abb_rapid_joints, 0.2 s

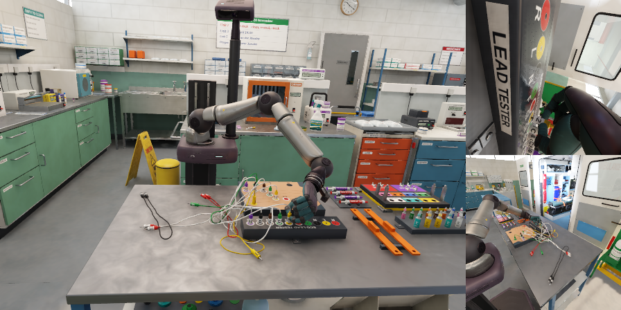R joints -61 71 -29 59 -44 61 41, 616 294 59, 13 -86 -50, 98 18 -5, 0, tips 18 36 106, 18 56 109, 7 46 63, -10 43 56, -22 42 51. Torso joints 700. Base. Camera 1384 44 506, -95 8 -30, 7 100 5
MoveAbsJ [-60.7,70.9,-29.4,58.7,-43.7,61.1,41.3], vmax, fine, tool0;
g_MoveTo 0.0;
Set_thumb [17.5,35.9,105.7];
Set_index [18.5,56.1,108.6];
Set_middle [6.7,45.5,62.9];
Set_ring [-10.0,43.3,55.8];
Set_little [-21.8,41.7,51.0];
Set_torso [699.7];
Set_base [0.0,0.0,0.0];

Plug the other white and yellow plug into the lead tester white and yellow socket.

MoveAbsJ [-60.3,70.5,-28.7,59.9,-42.9,59.0,42.5], vmax, fine, tool0;
Set_thumb [21.5,59.9,89.7];
Set_index [24.5,33.1,90.6];
Set_middle [6.7,45.5,63.0];
Set_ring [-10.1,43.6,55.6];
Set_little [-21.2,41.0,51.6];
Set_base [0.0,-0.1,0.0];
